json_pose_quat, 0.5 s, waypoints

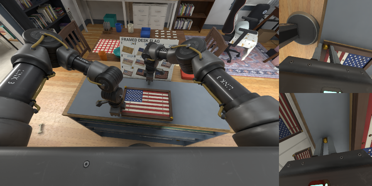R 633 -75 27, 0 0 -100, -99 11 0, 15. L 365 121 61, 0 0 -100, 99 -10 0, 26. Base. Head 0 56. Camera 121 0 637, 56 0 -83, 0 -100 0
{"right": {"position": [0.633, -0.075, 0.027], "rotation": [0.000, -0.668, 0.744, -0.001], "gripper": 0.015}, "left": {"position": [0.365, 0.121, 0.061], "rotation": [0.002, -0.742, -0.671, -0.001], "gripper": 0.026}, "base": [0.000, 0.000, 0.000], "head": [0.000, 0.980]}

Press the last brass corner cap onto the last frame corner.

{"right": {"position": [0.627, -0.085, 0.055], "gripper": 0.000}, "left": {"position": [0.370, 0.134, 0.082], "rotation": [0.003, -0.742, -0.671, 0.000], "gripper": 0.066}}
